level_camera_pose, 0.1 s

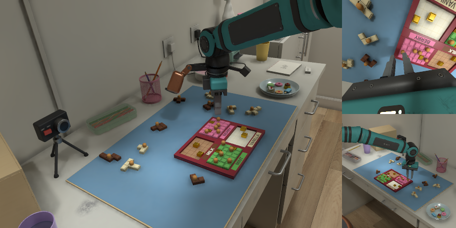R 112 463 815, 0 100 0, -3 0 -100, 20. Camera 527, -4 50 87, 100 9 0
R528616454500600500497500400020

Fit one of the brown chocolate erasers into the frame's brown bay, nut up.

R526615469500600500522500402020
